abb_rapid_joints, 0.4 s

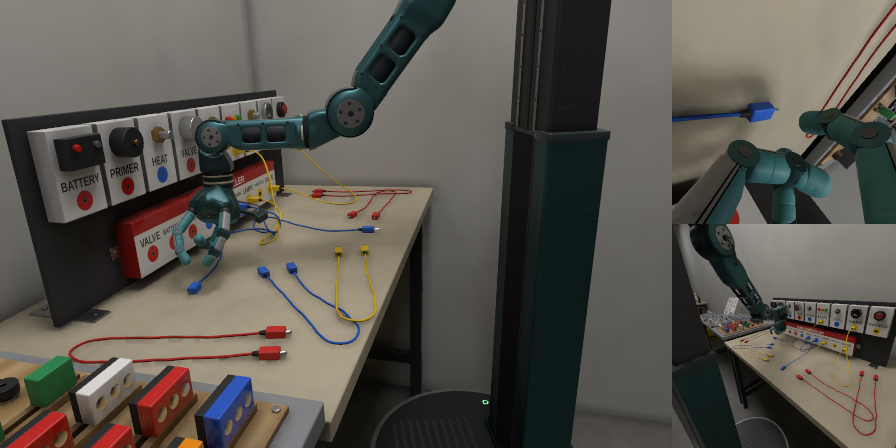R joints -5 30 60 5 -89 -73, 569 148 56, 15 69 -71, 15 69 71, 33, tips 0 27 114, 20 12 152, -21 12 152. Torso joints 743. Base. Camera 292 963 372, 3 -95 -30, -100 -1 -5
MoveAbsJ [-4.6,30.5,60.1,4.8,-89.2,-72.8], vmax, fine, tool0;
g_MoveTo 33.4;
Set_thumb [0.0,27.3,113.8];
Set_index [20.4,11.8,152.3];
Set_middle [-20.9,12.1,151.9];
Set_torso [743.0];
Set_base [0.0,0.0,0.0];

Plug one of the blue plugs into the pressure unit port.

MoveAbsJ [-4.0,36.8,39.2,5.1,-74.9,-77.2], vmax, fine, tool0;
g_MoveTo 33.8;
Set_thumb [0.0,27.2,113.1];
Set_index [20.3,11.9,152.3];
Set_middle [-20.9,12.0,152.0];
Set_base [0.2,0.0,0.0];
